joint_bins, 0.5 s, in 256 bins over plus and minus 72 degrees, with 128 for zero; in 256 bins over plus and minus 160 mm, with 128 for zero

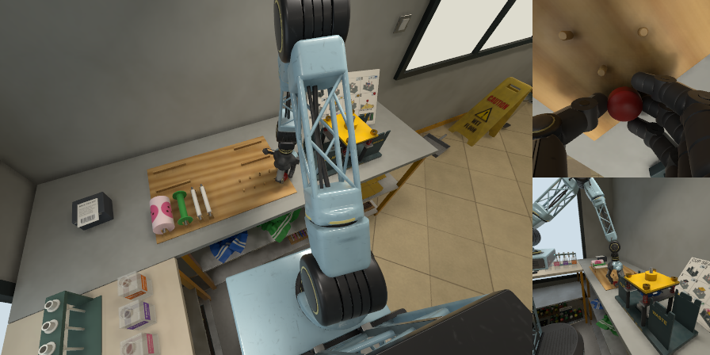R joints 6 41 -7 121 13 19 19, 594 -111 39, 0 0 -100, 74 -67 0, 36, tips 0 -26 175, 30 20 176, 0 32 179, -30 20 176. Torso joints 546. Base. Head -19 53. Camera 10 179 889, 57 -20 -80, -33 -94 0

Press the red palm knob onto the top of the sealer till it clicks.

126 121 126 129 126 135 129 35 128 129 129 128 128 128 128 128 128 128 128 128 128 128 128 128 128 128
